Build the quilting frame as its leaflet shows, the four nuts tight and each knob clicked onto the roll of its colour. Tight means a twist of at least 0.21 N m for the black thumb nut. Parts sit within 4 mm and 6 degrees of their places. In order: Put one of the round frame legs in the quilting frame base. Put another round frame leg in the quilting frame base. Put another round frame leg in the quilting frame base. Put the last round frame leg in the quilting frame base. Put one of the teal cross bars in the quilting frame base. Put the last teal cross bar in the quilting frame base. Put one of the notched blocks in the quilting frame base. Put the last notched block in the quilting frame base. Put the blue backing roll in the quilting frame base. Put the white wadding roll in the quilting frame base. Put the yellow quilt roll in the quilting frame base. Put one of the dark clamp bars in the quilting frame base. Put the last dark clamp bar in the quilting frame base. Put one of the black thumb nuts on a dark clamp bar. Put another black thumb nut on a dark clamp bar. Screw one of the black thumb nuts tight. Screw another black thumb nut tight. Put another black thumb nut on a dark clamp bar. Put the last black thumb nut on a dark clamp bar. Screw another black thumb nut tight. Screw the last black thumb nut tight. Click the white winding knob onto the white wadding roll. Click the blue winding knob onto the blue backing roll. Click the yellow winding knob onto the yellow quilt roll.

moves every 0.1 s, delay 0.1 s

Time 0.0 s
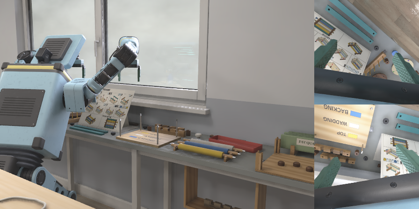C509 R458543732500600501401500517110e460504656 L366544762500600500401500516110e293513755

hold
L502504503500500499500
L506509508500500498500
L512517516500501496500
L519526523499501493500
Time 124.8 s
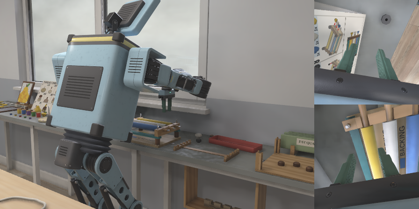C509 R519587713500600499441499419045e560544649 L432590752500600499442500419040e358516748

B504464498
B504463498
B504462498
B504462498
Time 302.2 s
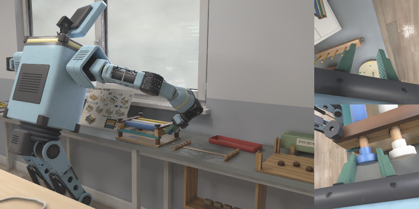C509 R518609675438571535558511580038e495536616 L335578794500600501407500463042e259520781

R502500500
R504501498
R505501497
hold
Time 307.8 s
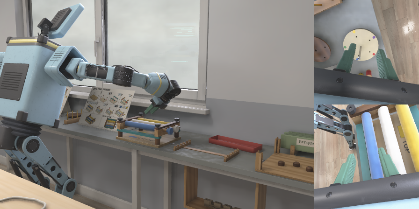C509 R486585698437569535557511581045e455529640 L297578820500600501407500463042e219520808

B500537501
B500538500
B500539500
B499539500
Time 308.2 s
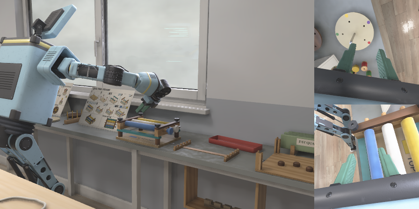C509 R472585708437569535557511581045e441529650 L283578830500600501407500463042e205520818

B499539500
B500540500
B500540501
B500540501
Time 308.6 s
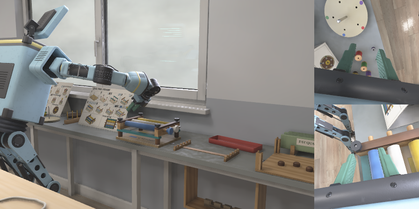C509 R459585716437569535557511581045e430529657 L270578838500600501407500463042e195520825

B500540500
B500540500
B500540500
B500539500
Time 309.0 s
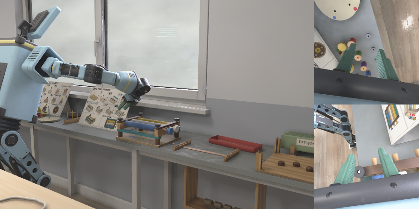C509 R443585728437569535557511581045e412529670 L253578850500600501407500463042e176520838

B500538500
B499538501
B499538501
B500537500
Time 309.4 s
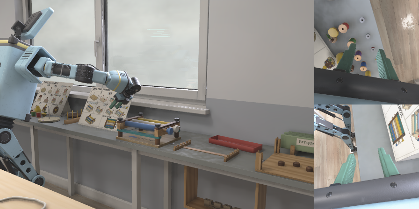C509 R429586738437569535557511581045e398529680 L239578860500600501407500463042e162520847

B500535500
B500534500
B500534500
B500533500
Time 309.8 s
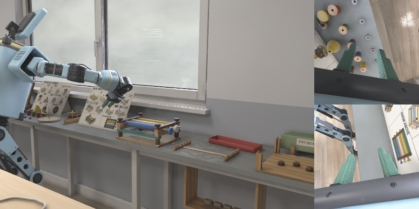C509 R416586747437569535557511581045e386529689 L226578868500600501407500463042e149520856

B500531501
B500530501
B500528500
B500527500
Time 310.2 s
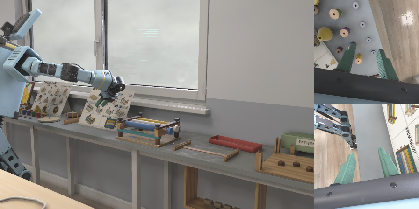C509 R405585755437569535557511581045e375529697 L215578876500600501407500463042e138520863

B500525500
B499523500
B499522500
B500520500
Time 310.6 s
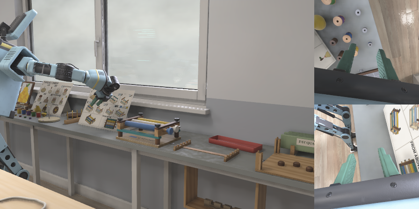C509 R396585761437570535557511581045e366529702 L206579882500600500407500463042e129520869

B500518500
B500516500
B500515500
B500513500
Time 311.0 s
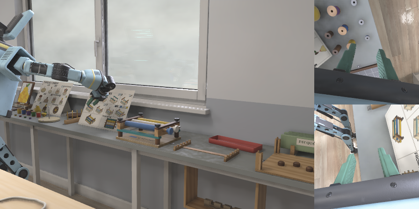C509 R390585765437570535557511581045e361529706 L200579886500600501407500463042e125520873

B500510501
B500508501
B500506500
B500504499
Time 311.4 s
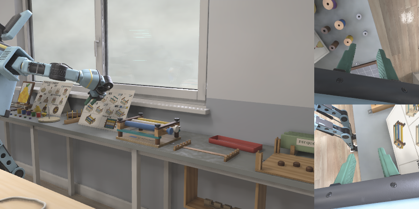C509 R386585768437570535557511582045e357529709 L196578889500600501407500462042e121520875

hold
hold
hold
R494502506501497498509
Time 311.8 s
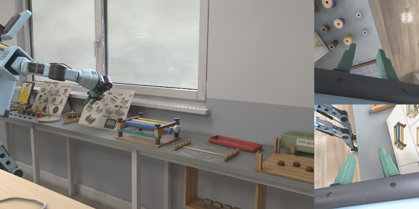C509 R385585768437569535557511581045e356529709 L195578890500600501407500463042e120520876

R485503513502494496500
R476506522504490493500
R468508529505486490500
R461509535506483488500
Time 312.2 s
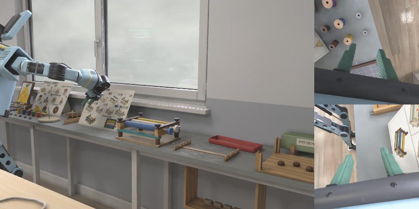C509 R377588775439573530547503588054e356529708 L195578889500600501407500463042e120520876

R458510539507481487500
R457511541507481487500
R456510541507481487500
R457510541507481486500
